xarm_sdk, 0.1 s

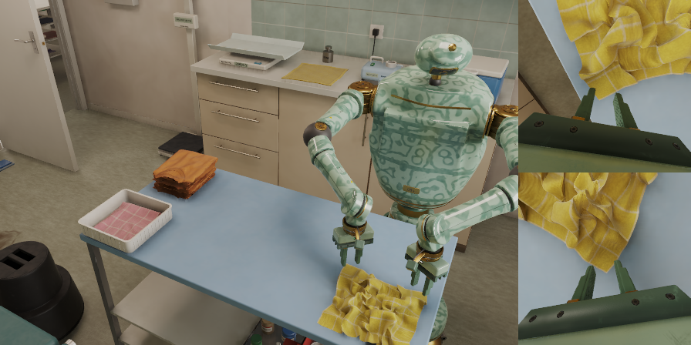R 573 -79 39, 0 1 -100, 67 -75 0, 35. L 582 132 39, 0 0 -100, -53 -85 0, 33. Base. Camera 1611 196 1001, -74 -42 -52, -49 87 -2
right.set_servo_cartesian([573.3, -79.1, 39.5, -179.7, -0.4, 41.7])
right.set_gripper_position(269)
left.set_servo_cartesian([582.4, 132.0, 39.2, 179.8, -0.1, -31.8])
left.set_gripper_position(259)
base.move(0.0, 0.0, 0.0)

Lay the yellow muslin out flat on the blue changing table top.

right.set_servo_cartesian([573.0, -79.5, 33.8, -179.7, -0.5, 41.7])
left.set_servo_cartesian([585.1, 134.3, 34.6, 179.8, -0.1, -31.8])
base.move(0.0, 0.3, 0.0)
